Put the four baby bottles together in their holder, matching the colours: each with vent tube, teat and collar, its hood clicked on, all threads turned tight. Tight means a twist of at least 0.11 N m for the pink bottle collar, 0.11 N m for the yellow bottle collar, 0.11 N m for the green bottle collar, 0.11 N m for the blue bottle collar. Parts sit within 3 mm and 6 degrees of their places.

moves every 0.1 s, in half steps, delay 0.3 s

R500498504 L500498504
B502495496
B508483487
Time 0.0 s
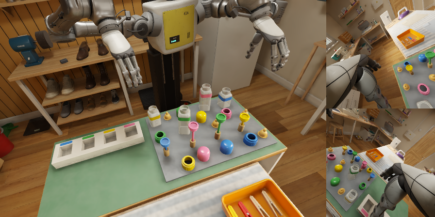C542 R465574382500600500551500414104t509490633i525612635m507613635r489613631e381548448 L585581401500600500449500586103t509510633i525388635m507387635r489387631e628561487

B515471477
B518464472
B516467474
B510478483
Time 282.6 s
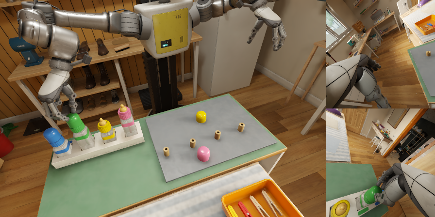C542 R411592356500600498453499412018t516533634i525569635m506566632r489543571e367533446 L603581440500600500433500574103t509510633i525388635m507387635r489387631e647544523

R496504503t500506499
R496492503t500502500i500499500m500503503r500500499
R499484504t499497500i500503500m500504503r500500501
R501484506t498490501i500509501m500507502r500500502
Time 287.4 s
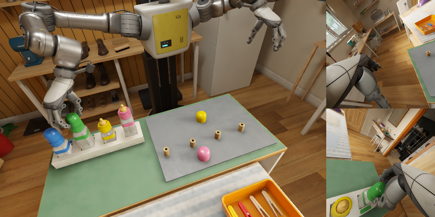C542 R411599356500600500453500412042t514521634i526580635m507580635r489546560e367534445 L603581439500600500432500574103t509510633i525388635m507387635r489387631e647544523

R504464503500498500500r500497507
R511438507500494500500r500498507
R526420511500490500500i499501500r500500506
R550422516500486500500t500499500r500500504
R573438521500482500500r500500503
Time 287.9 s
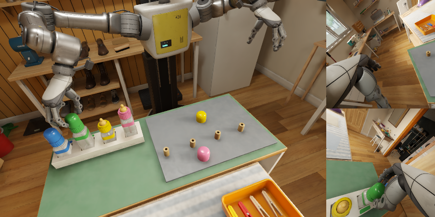C542 R411595356500600500453500412051t513517634i526584635m507585635r489544564e367533446 L603581439500600500432500574103t509510633i525388635m507387635r489387631e647544523

R592462526500482500500
R601484529500482500500t500498500i500502500m500502500
R601502529500482500500e535472461
R599514529500484500500i500502500
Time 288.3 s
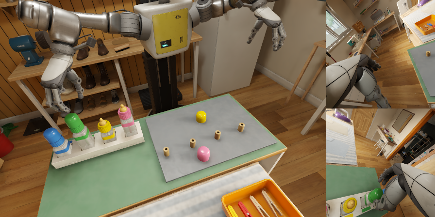C542 R423579359500600500464500407053t513516634i525585635m507585635r489543571e369531443 L603581439500600500432500574103t509510633i525388635m507387635r489387631e647544523

R599520529500484500500
R597530530502482500500
R596532528502482498500
R594536528500482498500
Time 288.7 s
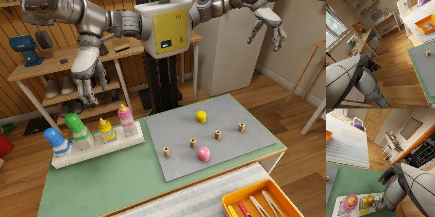C542 R445580365500600499476499403056t513515634i525587635m507587635r489543571e377525434 L603581439500600500432500574103t509510633i525388635m507387635r489387631e647544523

R592538528500482498500
R592540528500484498500e568484447
R592540526500484498500e576482448
R592540526500482500500e580490447
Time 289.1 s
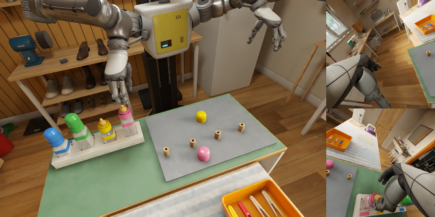C542 R466588371499600500489500401057t513515634i525587635m507587635r489543571e389522423 L603581439500600500432500574103t509510633i525388635m507387635r489387631e647544523

R590540528500482500500
R592540528500482498500
R590540526500482498500
R590542526500484498500
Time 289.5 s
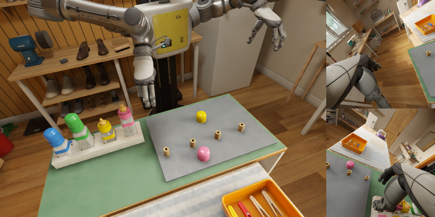C542 R484596376499600500500500400057t513514634i525587635m507587635r489543571e401519415 L603581439500600500432500574103t509510633i525388635m507387635r489387631e647544523

R590542526500484498500e596512461
R592540526500482498500e597514467
R590542526500482500500e597522471
R584548525500484498500e589530474
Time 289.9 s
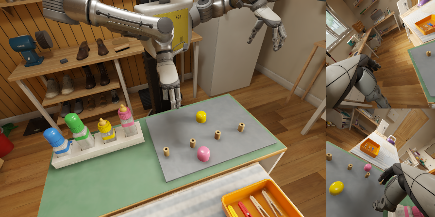C542 R506607382500600500515500401057t513514634i525587635m507587635r489543571e425521403 L603581439500600500432500574103t509510633i525388635m507387635r489387631e647544523

R573554521500486498500
R557554517500488498500
R530542510
R509528505
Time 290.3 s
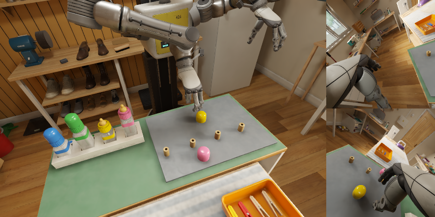C542 R526617387500600500527500404057t513514634i525587635m507587635r489543571e445526397 L603581439500600500432500574103t509510633i525388635m507387635r489387631e647544523

R498514502
hold
hold
hold
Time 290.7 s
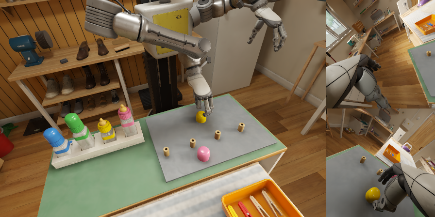C542 R532626389500600500531500405057t513514634i525587635m507587635r489543571e451531396 L603581439500600500433500574103t509510633i525388635m507387635r489387631e647544523

hold
hold
R496498499
R494498499
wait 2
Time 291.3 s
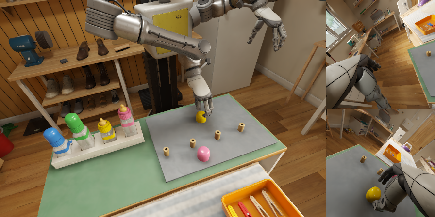C542 R532626389500600500531500405057t513514634i525587635m507587635r489543571e450531396 L603581439500600500432500574103t509510633i525388635m507387635r489387631e647544523

R498500502
R496508503
R496520501t500502500i500498500m500498500
R496534501t501506500i500495500m500495500
